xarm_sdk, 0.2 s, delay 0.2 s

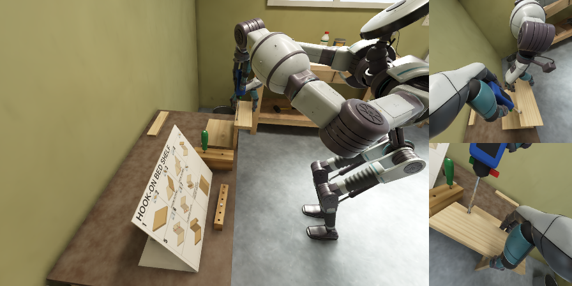R 684 -11 162, 0 2 -100, 100 -1 0, 78, tips 22 7 153, 30 106 155, 6 106 154. L 716 108 348, 2 2 -100, -27 96 2, 35, tips 21 -29 153, 30 -84 154, 6 -84 154. Base. Camera 718 1018 727, 9 -78 -62, -99 -13 1
right.set_servo_cartesian([683.9, -11.4, 161.6, -179.7, -1.3, 89.4])
right.set_gripper_position(558)
right.move_thumb(21.8, 7.3, 153.3)
right.move_index(30.0, 105.6, 154.6)
right.move_middle(6.1, 105.9, 154.0)
left.set_servo_cartesian([715.9, 107.7, 348.4, 179.0, 1.2, -164.1])
left.set_gripper_position(250)
left.move_thumb(21.3, -28.7, 153.0)
left.move_index(30.2, -84.4, 154.1)
left.move_middle(6.4, -84.0, 154.0)
base.move(0.0, 0.0, 0.0)

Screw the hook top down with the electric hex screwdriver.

right.set_servo_cartesian([683.6, -11.5, 156.7, -178.9, -1.3, 89.4])
right.set_gripper_position(452)
right.move_thumb(25.7, 57.0, 143.5)
right.move_index(29.5, 73.7, 149.9)
right.move_middle(6.6, 88.0, 151.5)
left.set_servo_cartesian([717.3, 107.6, 344.2, 179.2, 1.3, -164.1])
left.set_gripper_position(143)
left.move_thumb(27.1, -74.7, 135.1)
left.move_index(29.3, -54.7, 143.1)
left.move_middle(6.4, -71.0, 148.9)
base.move(-0.1, 0.2, 0.0)
